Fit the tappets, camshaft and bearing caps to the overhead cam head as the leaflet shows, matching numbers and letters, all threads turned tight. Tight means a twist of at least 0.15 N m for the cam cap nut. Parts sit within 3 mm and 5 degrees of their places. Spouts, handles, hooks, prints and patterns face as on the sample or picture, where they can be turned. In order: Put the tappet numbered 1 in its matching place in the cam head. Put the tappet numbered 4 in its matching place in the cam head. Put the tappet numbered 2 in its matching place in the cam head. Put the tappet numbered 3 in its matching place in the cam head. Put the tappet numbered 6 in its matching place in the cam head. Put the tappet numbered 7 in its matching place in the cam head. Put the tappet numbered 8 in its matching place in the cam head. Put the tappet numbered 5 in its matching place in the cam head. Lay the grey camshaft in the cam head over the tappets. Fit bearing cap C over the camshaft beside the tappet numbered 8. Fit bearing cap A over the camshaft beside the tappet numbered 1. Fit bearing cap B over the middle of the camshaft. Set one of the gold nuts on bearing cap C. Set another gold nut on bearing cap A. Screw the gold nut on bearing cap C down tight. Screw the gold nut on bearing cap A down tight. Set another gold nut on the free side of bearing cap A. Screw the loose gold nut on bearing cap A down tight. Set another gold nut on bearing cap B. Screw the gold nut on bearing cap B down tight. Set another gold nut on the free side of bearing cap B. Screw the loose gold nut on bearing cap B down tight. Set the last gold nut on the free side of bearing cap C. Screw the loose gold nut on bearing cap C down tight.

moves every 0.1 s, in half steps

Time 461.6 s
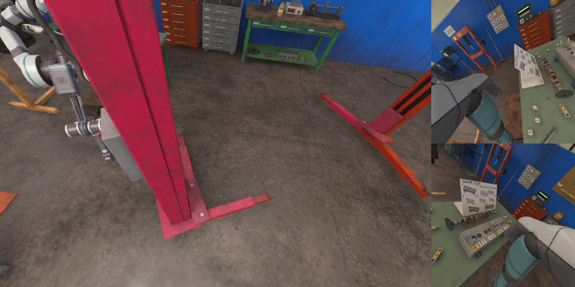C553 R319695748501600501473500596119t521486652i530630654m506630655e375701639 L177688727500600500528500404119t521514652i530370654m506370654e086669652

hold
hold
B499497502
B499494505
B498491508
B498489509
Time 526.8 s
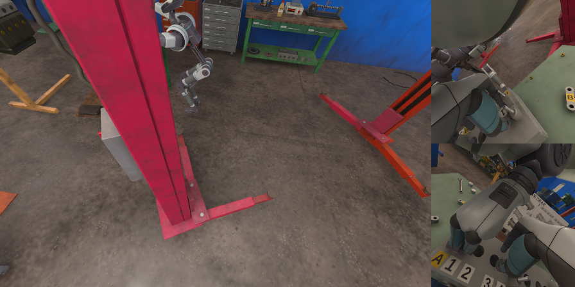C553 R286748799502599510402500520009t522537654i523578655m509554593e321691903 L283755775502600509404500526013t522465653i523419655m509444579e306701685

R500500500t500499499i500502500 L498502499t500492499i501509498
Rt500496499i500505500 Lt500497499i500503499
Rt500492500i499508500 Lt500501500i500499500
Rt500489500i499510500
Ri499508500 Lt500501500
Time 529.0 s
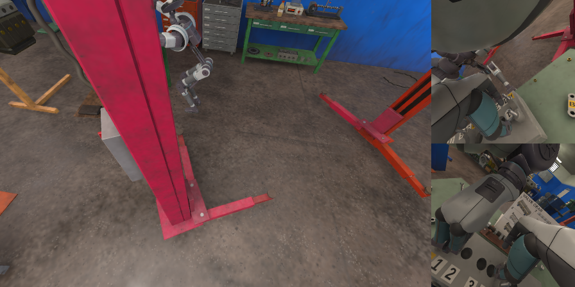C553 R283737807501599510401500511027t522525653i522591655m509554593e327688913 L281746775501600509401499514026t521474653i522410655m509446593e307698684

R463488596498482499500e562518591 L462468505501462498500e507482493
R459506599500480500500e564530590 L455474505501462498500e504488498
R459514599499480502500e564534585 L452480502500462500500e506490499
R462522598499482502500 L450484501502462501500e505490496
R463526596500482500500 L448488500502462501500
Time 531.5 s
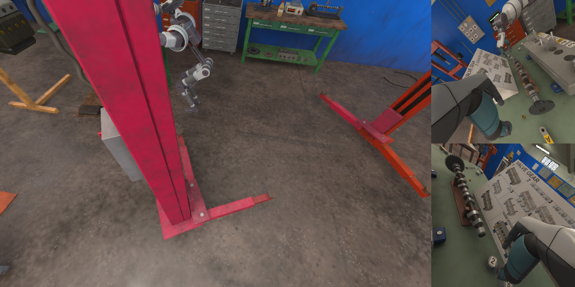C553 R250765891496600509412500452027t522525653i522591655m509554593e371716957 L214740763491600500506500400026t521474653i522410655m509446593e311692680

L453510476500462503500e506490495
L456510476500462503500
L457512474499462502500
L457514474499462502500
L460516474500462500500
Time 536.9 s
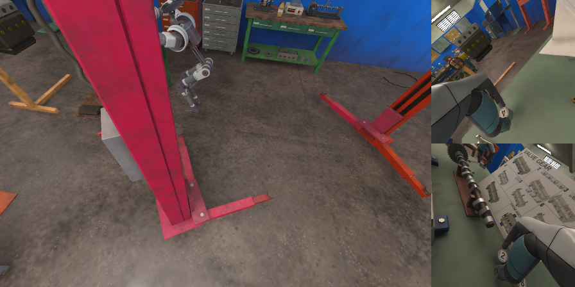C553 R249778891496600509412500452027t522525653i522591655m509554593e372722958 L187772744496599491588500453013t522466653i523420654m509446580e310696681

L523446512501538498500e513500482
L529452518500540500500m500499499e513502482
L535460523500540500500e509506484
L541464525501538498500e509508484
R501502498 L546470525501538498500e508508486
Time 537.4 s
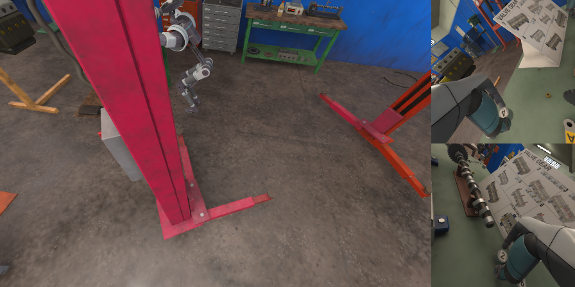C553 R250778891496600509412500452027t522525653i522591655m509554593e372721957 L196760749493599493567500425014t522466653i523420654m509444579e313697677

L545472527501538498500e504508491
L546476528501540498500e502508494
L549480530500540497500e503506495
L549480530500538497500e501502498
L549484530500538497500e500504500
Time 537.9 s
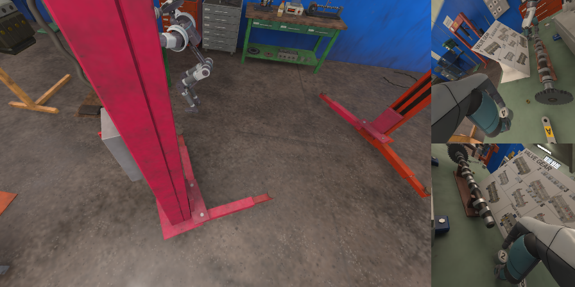C553 R250778891496600509412500452027t522525653i522591655m509554593e371722957 L208753757491599496536499407014t522466653i523420654m509444579e314698674

L549486530501540498500
L551490532501540498500
L551490532500538497500
L551490532500538497500
L551492532500540497500e492502511
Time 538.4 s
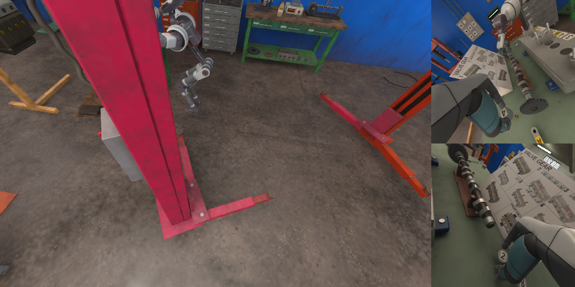C553 R250778891496600509412500452027t522525653i522591655m509554593e371721957 L221750765490599499501499400014t522466653i523420654m509444579e313700675

L551494532500540497500e492496514
L551492532500538497500
L552496530500538497500
L551494532501540498500
L551494532500540497500
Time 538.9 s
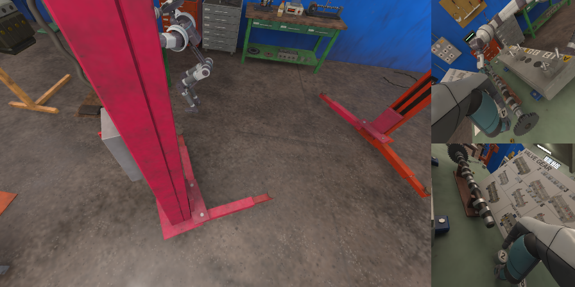C553 R250778891496600509412500452027t522525653i522591655m509554593e371721957 L235748773490599503466500406014t522466653i523420654m509444579e311701678

L551494532500538497500e486494520
L551496532498538499500
L551496532498540499500
L551496532500540497500
L550494533500538497500
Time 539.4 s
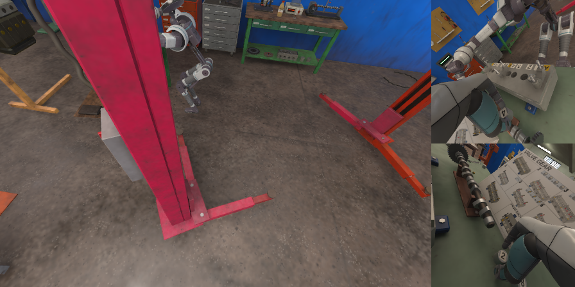C553 R250778891496600509412500452027t522525653i522591655m509554593e371721957 L249746782492600506434500425014t522466653i523420654m509444579e308701683

L551496532498538499500e484492526
Re500496500 L551494532500538500500e486490527
L551494532501538498500e485496528
L550492533500538497500e484494533
L549498530498538499500
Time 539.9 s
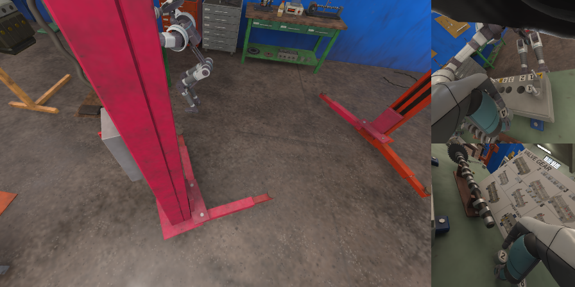C553 R250778891496600509412501452027t522525653i522591655m509554593e372721957 L263745791495600508412500452014t522466653i523420654m509444579e304700690

L548494532500538500500
L551496532498538499500
L551494532498538499500e483494537
L550494533498540499500e485492538
L548494532501538498500e485494538
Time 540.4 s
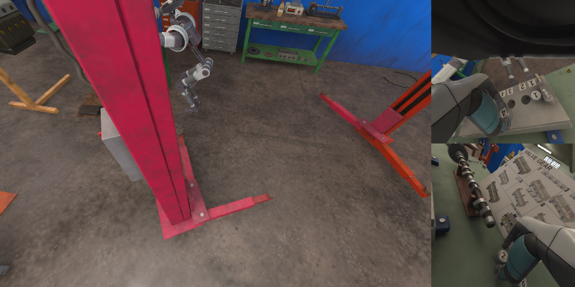C553 R250779891496600509412501452027t522525653i522591655m509554593e371722957 L276744799498600509401500487014t522466653i523420654m509444579e300699699

L548496532501538498500e485492541
L549506530498538499500
L541516525498534499500
L523526516500524500500
L508522506500512500500
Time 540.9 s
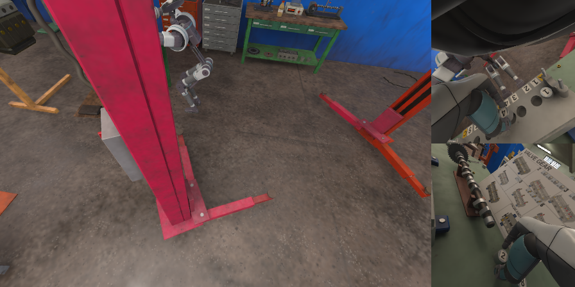C553 R250778891496600509412500452027t522525653i522591655m509554593e372721957 L287746806501600509402500518013t522466653i523420654m509444579e296700708

hold
L501502498
hold
hold
hold
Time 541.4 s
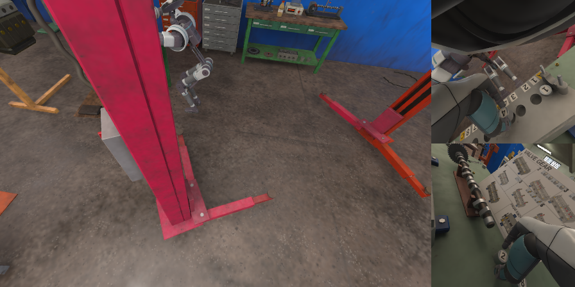C553 R250778891496600509412500452027t522525653i522591655m509554593e372721957 L287748806502600509402500519013t522466653i523420654m509444579e296701709

L502514504500504500500
L504526508500508500500e496508509
L504522505500508500500
L500510503
L500508500
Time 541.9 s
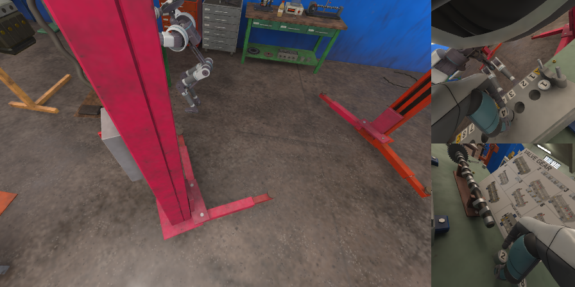C553 R250778891496600509412500452027t522525653i522591655m509554593e371721957 L288752808502600509403500524013t522466653i523420654m509444579e295702710

L501512498
L501514498
L500516500
hold
hold
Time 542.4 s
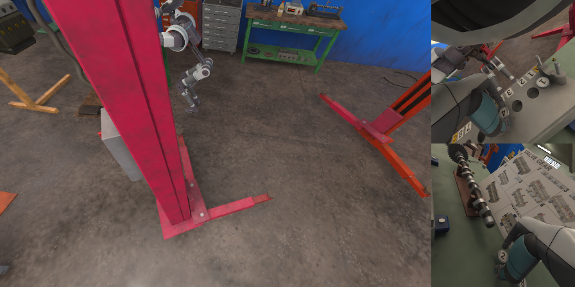C553 R250778891496600509412500452027t522525653i522591655m509554593e371721957 L288755807502600509403500524013t522466653i523420654m509444579e295704710

hold
L500500500
Rt500502500i500499500 Lt500492498i501508498
Rt500505500i500495500 Lt500497500i500503500
Rt500508500i501492500 Lt500501500i500499500
Rt500510500i501490500
Rt500501500i500498500 Lt500501500
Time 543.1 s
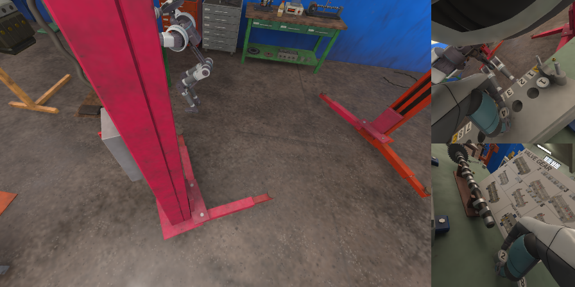C553 R250778891496600509412500452016t522533653i523583655m509554593e371721957 L288755807502600509403500524016t521468653i523418655m509444579e295704710

Rt500505499i500495499m500500497 Li500499500
Rt501509498i501491498m500499496 Lt500503500i499497500
Rt501510498i502490498 Lt500506500i499492500m500501504
Rt501511498i502490498m500500496 Lt500506500i499492500m500500507
Ri501490498m500500496 Lm500500507
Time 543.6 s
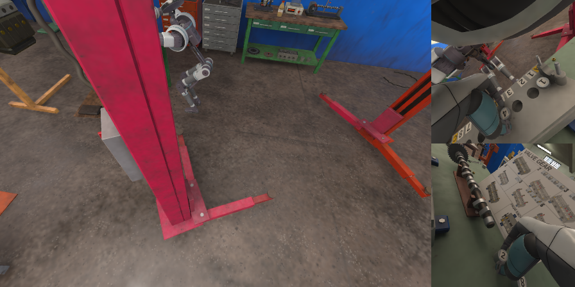C553 R250778891496600509412500452012t522534653i524581655m509554589e371721957 L288755807502600509403500524024t521473653i522412655m509445582e295704710

Rm500500496 Lm500500508
Ri501489497m500500496 Li500499500m500500507
Lm500501506
Rm500500496 Lm500500502
Lm500500501
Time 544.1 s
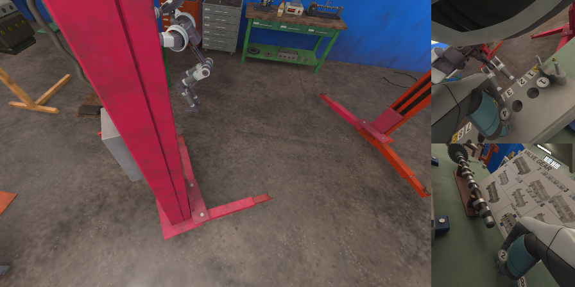C553 R250778891496600509412500452012t522535653i523581655m509554583e371721957 L288755807502600509403500524027t521475653i522409655m509446592e295704710

Rm500501497
L500498500
L500488500
R500498500m500501499 L500472497500498500500e503480500
R500488500 L494446481500492500500e510468483
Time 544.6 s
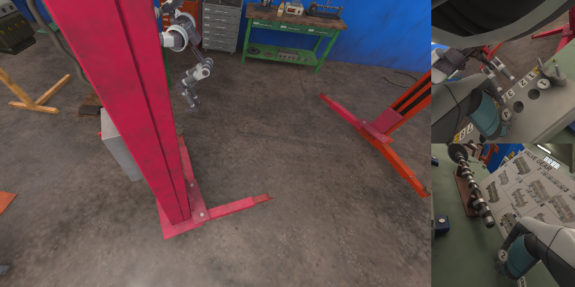C553 R250778891496600509412500452013t522535653i523581655m509555580e371721957 L288752807502600509403500523027t521475653i522409655m509446592e295703710

R500472497500502500500 L488430462500484500500e518466461
R498442482500508500500 L480434439500482500500e524476443
R497418463500512500500 L475450421500482500500e531482433
R496418440500514500500 L471466410501480498500e535492424
R498430424501516498500 L470478407501480498500
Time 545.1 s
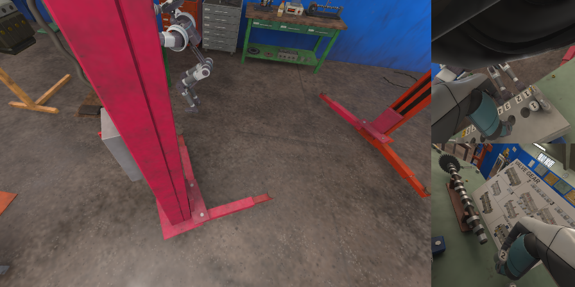C553 R249763884496600508409500459013t522535653i523581655m509556579e368715955 L283737790501600510400500507027t521475653i522409655m509446592e302697694

R497446412501516498500e469482485 L468484408500482500500e537502431
R499458406500516500500e444474465 L468488408497482500500e537498435
R504466402501516498500e440470460 L470488407498480499500e537500438
R509470398503516500500e441472455 L471490406500480500500e540508440
R514478397502514501500e442476454 L470492405499482502500e538508444
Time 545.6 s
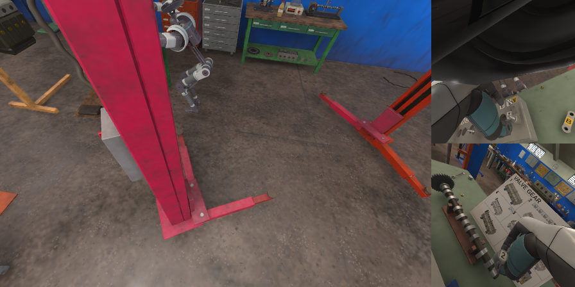C553 R250752859498600509404500473013t522535653i523581655m509556579e353708946 L274734765499599510401500489027t521475653i522409655m509446592e313698677

R516480398500514500500e443476452 L469494406497482500500e535506451
R522484400500516500500e442480446 L468492408498480499500e538504454
R527488401500516500500e442478444 L469492406500480500500e533504457
R529490401500514500500e444476440 L469492406499482502500e532504462
R535490402501514498500e445476436 L472492409499482502500e533502464
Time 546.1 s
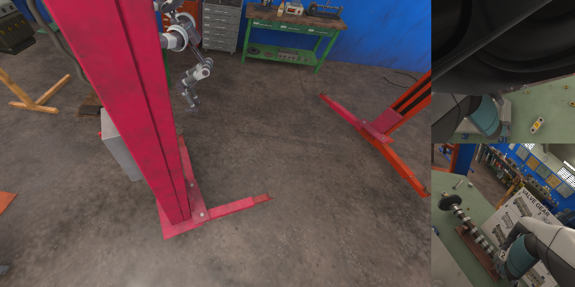C553 R256747832499600509401500487013t522535653i523581655m509556579e338702932 L266732740498600510404501472027t521475653i522409655m509446592e322699664

R540490403501516498500e446474432 L476492427499484502500
R543490405502516501500e448478431 L483494448499490502500
R548490409502516501500e449478427 L491498474497496500500
R551492411501516498500e453478425 L496500492498498499500
R553488412500514500500e458470421
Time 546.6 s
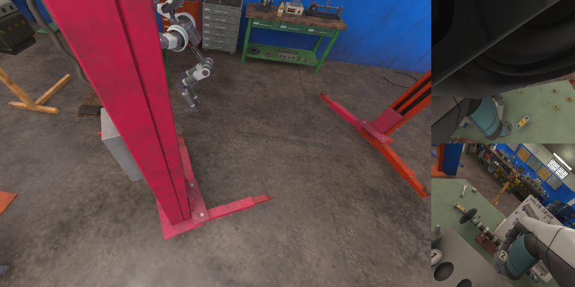C553 R268745807500600510400500502013t522535653i523581654m509556579e325696912 L262731728497600509407501464027t521475653i522409655m509446592e326700660

R559492414500514500500e461474418
R562496417501516498500e462480416
R559502424501514498500e466482417
R542516449500510500500
R521524474500506500500
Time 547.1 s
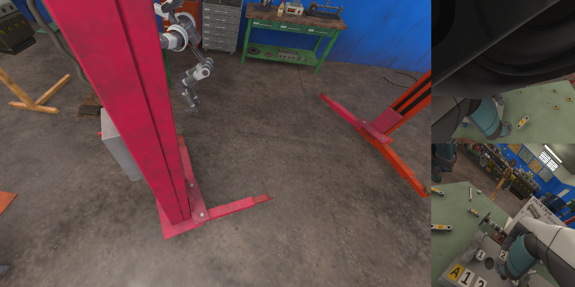C553 R283745786501600510401499514013t522535653i523581654m509556579e316691893 L262730728497600509407500464027t521475653i522409655m509446592e326699660

R507524493
hold
L500500500
hold
hold
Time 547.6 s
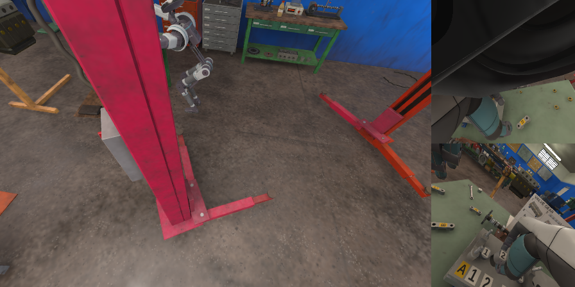C553 R284748786502599510401500515013t522535653i523581654m509556579e315693891 L262731728497600509407500464027t521475653i522409655m509446592e326699660

hold
hold
R502514501497498500500
R503526502497496500500
R502524504
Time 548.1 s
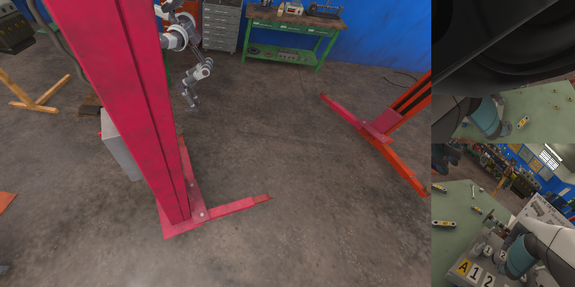C553 R284751786501600509401500514013t522535653i523581654m509556579e315695892 L262731728497600509407500464027t521475653i522409655m509446592e326699660

R499512502500498500500
R500508500
R501510498
R500510500
R499510502
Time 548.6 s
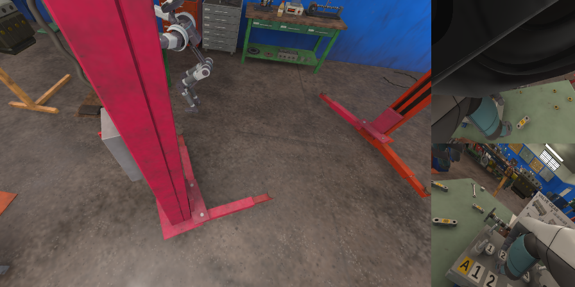C553 R284754786501600509401500513013t522534653i523581654m509556579e314697892 L262731728497600509407500464027t521475653i522409655m509446592e326699660

hold
hold
Rt500509498i501493498
Rt500503499i500497499
R500500500t500499500i500501500
hold
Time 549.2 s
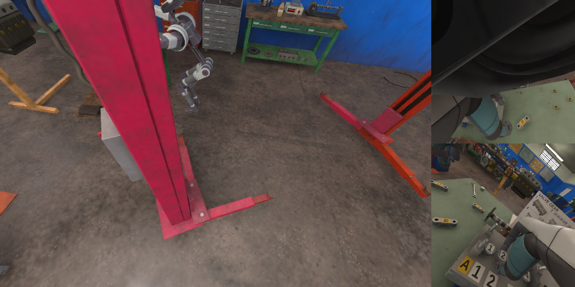C553 R284754786501600509401500513015t522533653i523582654m509556579e314697893 L262731728497600509407500464027t521475653i522409655m509446592e326699660

Rt500499500i500501500
Ri500501500
Rt500497500i499503500
Rt500493500i499508500m500499504
Ri499509500m500499508
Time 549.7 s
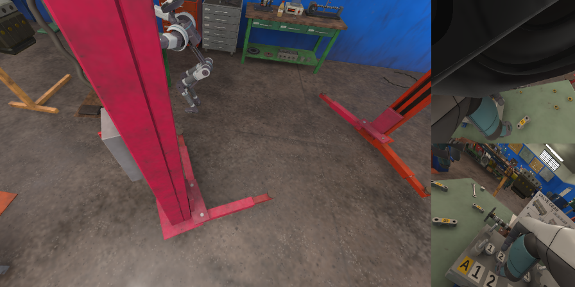C553 R284754786501600509401500513020t522530653i522586654m509555580e314697893 L262731728497600509407500464027t521475653i522409655m509446592e326699660

Rt500496500i499505500m500498509
Ri500501500m500500508
Rm500500506
hold
hold
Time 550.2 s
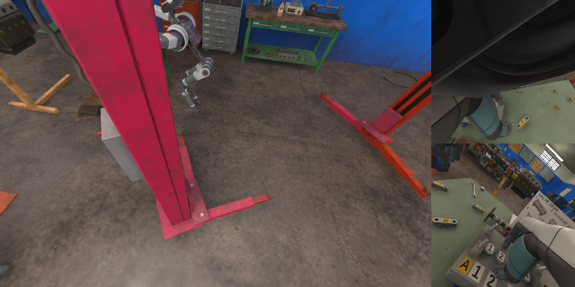C553 R284754786501600509401500513026t521525653i522591654m509554592e314697893 L262731728497600509407500464027t521475653i522409655m509446592e326699660

Rm500500501
hold
R500498500
R500486500
R500470503e507478505 Le500502500
R501440516500498500500e514466518
R503418534500496500500e526456539
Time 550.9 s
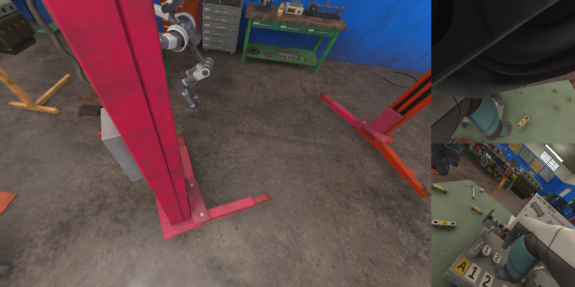C553 R284748787501600509401500513026t522525653i522591654m509554592e316693894 L262731728497600509407501464027t521475653i522409655m509446592e326700660

R505422562500496500500
R508444585500496500500
R506462598500494500500
R506474602e561500597
R507484603501496498500e565508598
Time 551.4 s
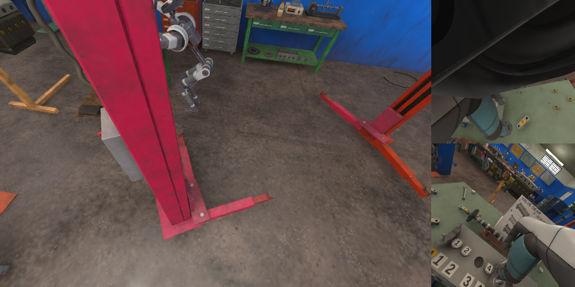C553 R286733809500600509400499508026t522525653i522591654m509554592e329689916 L262731728497600509407500464027t521475653i522409655m509446592e326700660

R507490603501496498500e569516596
R509496605501496498500e575522595
R508500606501496498500e581522593
R508504606500494500500e588526587
R506504605500496500500e587526577
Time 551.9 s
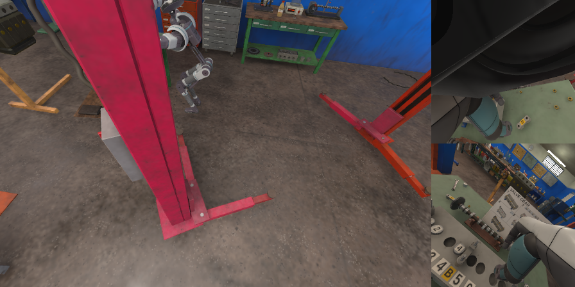C553 R288732837500600509400499503026t522525653i522591654m509554592e350694940 L262731728497600509407500464027t521475653i522409655m509446592e326699660

R508508606500496500500e591532572
R506508605500496500500e594530567
R508510606501496498500e596528561
R509510605501496498500e595528553
R507512603500496500500e597532550
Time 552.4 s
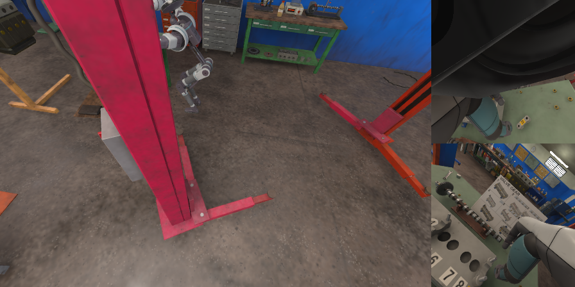C553 R290735866500600509400500499026t522525653i522591654m509554592e375702958 L262731728497600509407500464027t521475653i522409655m509446592e326699660

R507516603500496500500e599530544
R508520606500496500500e598526535
R507526603500494500500
R507528601
R508536599500496500500
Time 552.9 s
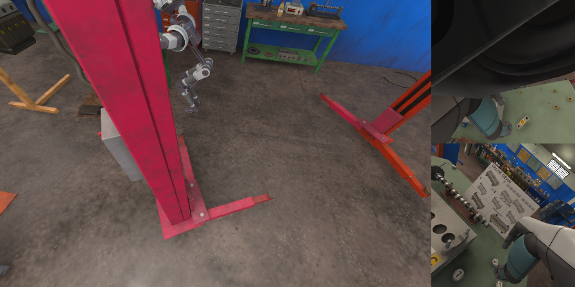C553 R292740893499600509400500495026t522525653i522591654m509554592e400710967 L262731728497600509407500464027t521475653i522409655m509446592e326699660

R507546593500496500500
R507558586500496500500
R506574571502496501500
R504584552502496501500
R502572528500496500500
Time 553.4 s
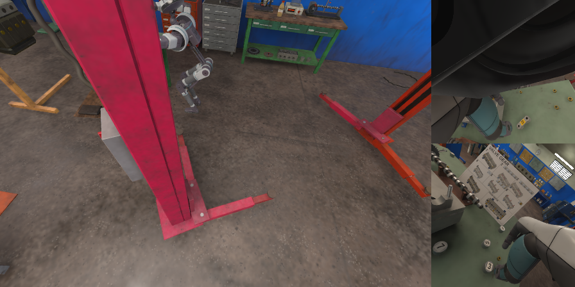C553 R293757914499600510400500491026t522525653i522591654m509554593e418717970 L262731728497600509407500464027t521475653i522409655m509446592e326699660

R502550511
R502524501
R500506500
hold
hold
hold
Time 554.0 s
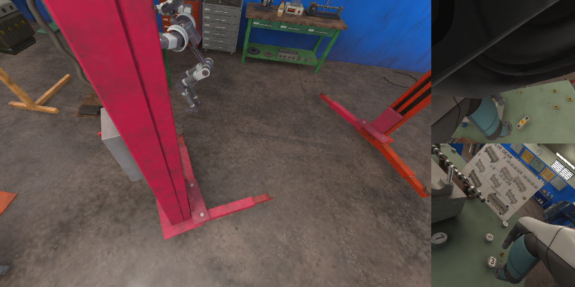C553 R294764916499600509401500490026t522525653i522591654m509554593e420718970 L262731728497600509407500464027t521475653i522409655m509446592e326699660

R498522499
R498544499
R500558500e502502501
R499558502
R500542500
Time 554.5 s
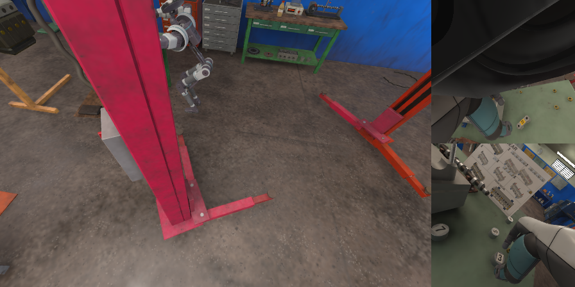C553 R293776916499600509401500490026t522525653i522591654m509554593e420719970 L262731728497600509407500464027t521475653i522409655m509446592e326699660

R500524500
R500508500502500501500
R500502500
hold
hold
Rt500503500i500497500 L490504500500492500500i500501500
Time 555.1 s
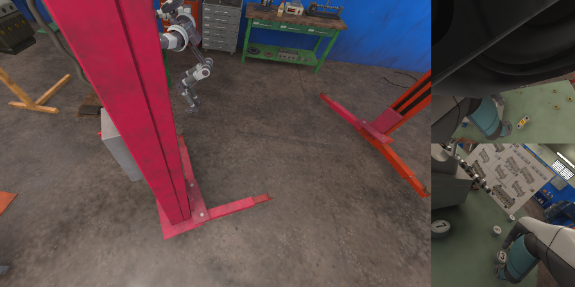C553 R293778916499599510401500490026t522525653i522591654m509554593e420719970 L262731728497600509407500464027t521475653i522409655m509446592e326699660

Rt500507500i501494500 L476508500500484500500
Rt500510500i501491500 L460512501500474500500
Rt500503500i500496500 L449516503500466500500
Rt500503499i500497499m500500499 L444518502500464500500
Rt500507498i501493498m500500497 L444516502500464503500
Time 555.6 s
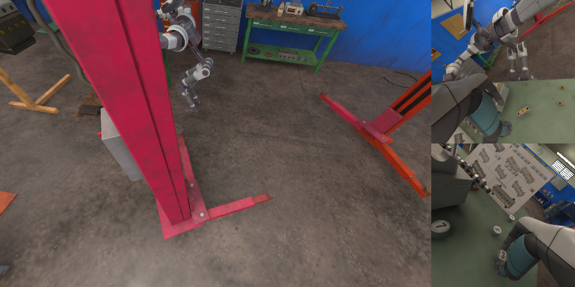C553 R293778916499599510401500490015t522533653i523583654m509554592e420719970 L251734728496600508418501442027t521475653i522410655m509446592e323701663

Rt501512498i502489498m500499496 L446516503500462503500e493502507
R500498500m500500496 L447516502500462503500e497496505
R500488500t501509498m500500496 L447516502499462502500
R500470497t501510498i501490498m500500496 L444516502500462503500
R495440489500502500500m500500496 L444518502502462501500
